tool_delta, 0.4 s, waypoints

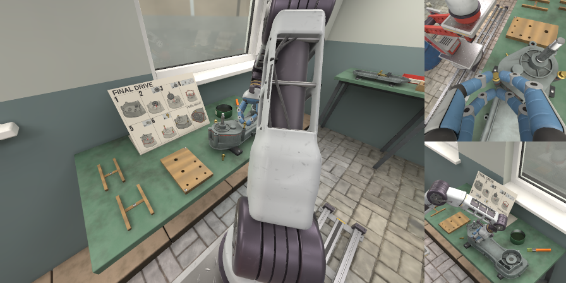R 155 357 561, -27 77 -58, -89 3 45, 9, tips 18 -11 147, 18 14 146, -18 7 146, -18 -5 146. Base. Head -39 40. Camera 490, 0 64 77, 100 0 0

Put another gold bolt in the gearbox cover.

R497500504500500500491t500505498i499493498m500496499r500504498 B500501500
